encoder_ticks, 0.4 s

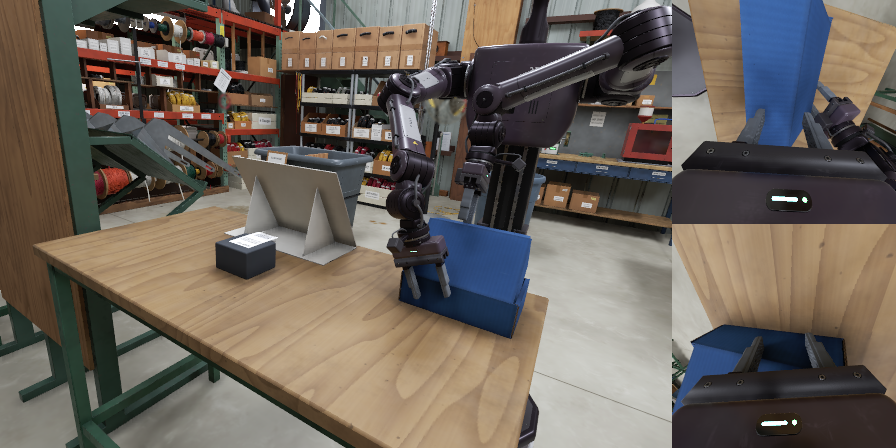R joints 79 10 -125 50 -38 31 -36, 573 -43 55, -8 38 -92, -1 -93 -38, 60. L joints 101 5 -114 108 -69 -16 101, 424 -26 202, 34 -1 -94, 94 -1 34, 54. Torso joints 895. Base. Camera 1330 159 427, -82 -50 -29, -54 84 6
2948,2156,627,2617,1610,2401,1641,60,3194,2101,753,3272,1267,1861,3201,54,895,0,0,2048

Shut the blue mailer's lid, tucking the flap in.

2947,2154,626,2612,1610,2405,1641,60,3129,2084,700,3198,1326,1815,3145,54,895,0,0,2048
